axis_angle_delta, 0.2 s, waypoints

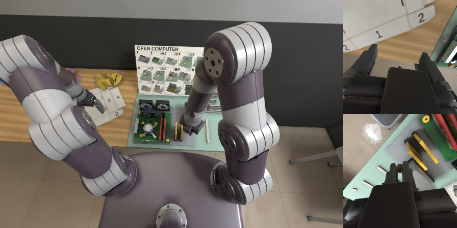R 286 -69 133, 0 -1 -100, 55 83 -1, 15. L 369 425 152, 1 0 -100, 0 -100 0, 94. Base. Camera 8 5 803, 48 2 -88, 5 -100 0

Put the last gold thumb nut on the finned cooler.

right position: -0.1 5.4 0.2; rotation: 0.02 0.01 1.00 23.2; gripper: 0.0
left position: -0.1 0.0 0.0; rotation: -0.76 -0.64 -0.03 0.1
base: 0.0 0.0 0.0
